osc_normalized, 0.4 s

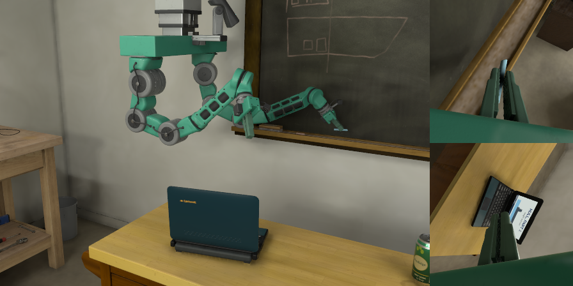R 526 -347 276, 41 -53 -74, 70 -34 63, 2. L 637 553 142, 59 34 -73, 32 -93 -17, 9. Base. Camera 1112 -1634 634, -47 84 -26, 87 49 1

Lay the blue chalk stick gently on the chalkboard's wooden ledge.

[0.000, 0.000, 0.000, 0.000, 0.000, 0.000, 0.88, -0.010, 0.176, -0.137, 0.000, 0.000, 0.000, 0.87, 0.000, 0.000, 0.000]
